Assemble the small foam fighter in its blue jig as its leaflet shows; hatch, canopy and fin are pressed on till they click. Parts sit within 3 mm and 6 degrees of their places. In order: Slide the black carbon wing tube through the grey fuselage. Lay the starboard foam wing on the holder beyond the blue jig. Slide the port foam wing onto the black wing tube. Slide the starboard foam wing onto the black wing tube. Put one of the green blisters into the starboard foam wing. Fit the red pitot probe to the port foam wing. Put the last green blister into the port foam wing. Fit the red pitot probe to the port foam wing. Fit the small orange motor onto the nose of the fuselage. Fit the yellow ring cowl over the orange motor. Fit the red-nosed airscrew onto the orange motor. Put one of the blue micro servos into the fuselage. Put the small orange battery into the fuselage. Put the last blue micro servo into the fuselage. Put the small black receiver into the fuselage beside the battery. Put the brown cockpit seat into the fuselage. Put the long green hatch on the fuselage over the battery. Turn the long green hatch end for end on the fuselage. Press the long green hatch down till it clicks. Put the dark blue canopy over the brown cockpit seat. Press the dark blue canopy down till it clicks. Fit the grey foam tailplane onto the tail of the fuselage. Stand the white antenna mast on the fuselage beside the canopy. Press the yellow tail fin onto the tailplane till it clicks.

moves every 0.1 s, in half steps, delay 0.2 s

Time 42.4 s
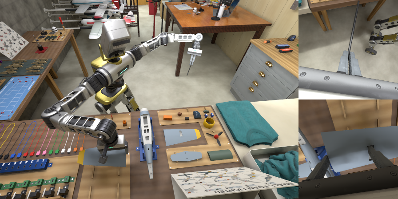C546 R455672320500600500401500489097e390633345 L583673511480584450407500538005e525636556

R500470500e498470499 L500470500e500468500
R500458500e499456502 L500458500e500456500
R500448500e502456501 L500448500e501456498
R500450500e500458500 L500450500e501458498
R500456500e500458500 L500456500e500458500
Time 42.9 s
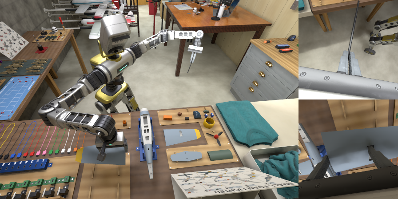C546 R455663320500600500401500489097e390624345 L583663511480584450407500538005e525628556

R500458500e500458500 L500460500e500458500
R500458500e500458500 L500458500e500458500
R500460500e500458500 L500458500e500458500
R500460500e500458500 L500460500e500458500
R500466500e497462501 L500466500e499460502
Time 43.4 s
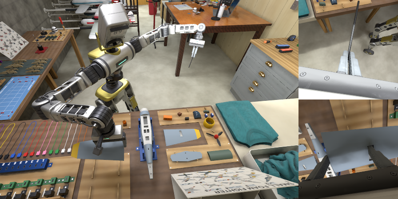C546 R455651320500600500401500489097e390613345 L583652511480584450407500538005e525617556

R500478500e497470501 L500478500e499470502
hold
L500500500
hold
hold
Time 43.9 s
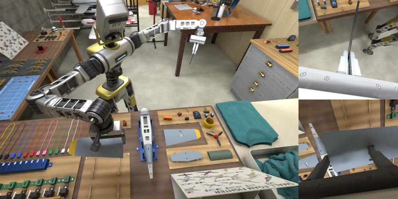C546 R455646320500600500401500489097e389607345 L583647511480584450407500538005e525611556

hold
B500500498
B500500491
B500500481
B500500470
R498500499 L499500497 B500500460
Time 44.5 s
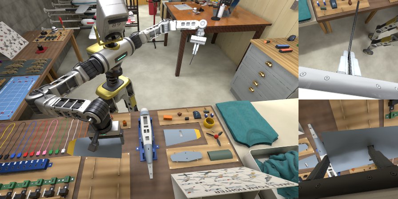C546 R451646320500600500400500492097e386607346 L584647507478584451408500540005e527611554

R498500499 B500500451
R498500499 L501500498 B500500443
R498500499 B500500436
R498500499 L499498497 B500500430
R498500499 B500500425
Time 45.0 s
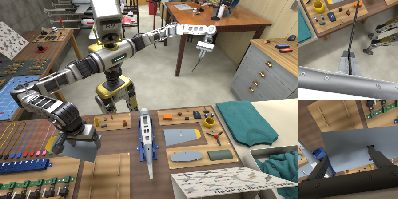C546 R422646318500600500401500511097e363607356 L588647476469584456418500557005e542611533

B500500422
L500500500 B500500420
B500500420
B500500422
B500500425
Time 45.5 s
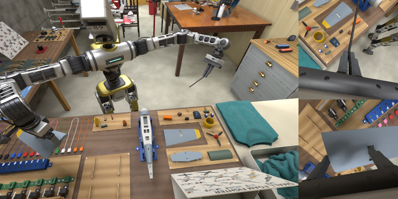C546 R378646326500600500408500540097e333607380 L583647428458584467438500579005e555611497

B500500429
B500500435
B500500442
B500500450
L502500502 B500500459
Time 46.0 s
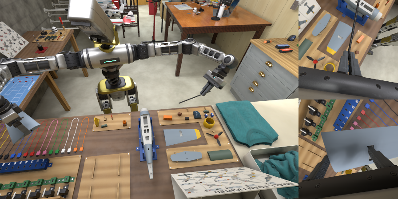C546 R340646345500600500423500563097e313607407 L566647387450584480462500592005e558611463

R502500499 B500500469
B500500479
L503500501 B500500490
R504500499 L503500503
hold
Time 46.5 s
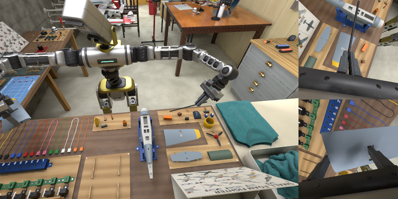C546 R330646352500600500428500570097e307607419 L559647376449584484470500595005e556611449

hold
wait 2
E511500
E537500
E571500
E602500
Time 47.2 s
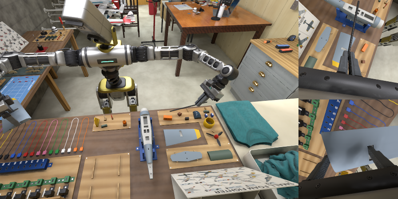C546 R331646352500600500428500570097e308607418 L559647377449584484470500595005e557611450

E623500
E629500
E619500
E593500
E557500
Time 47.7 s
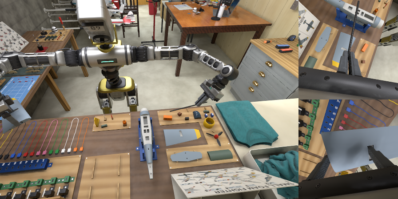C546 R331646352500600500428500570097e308607418 L559647376449584484470500595005e557611450

hold
hold
hold
hold
hold
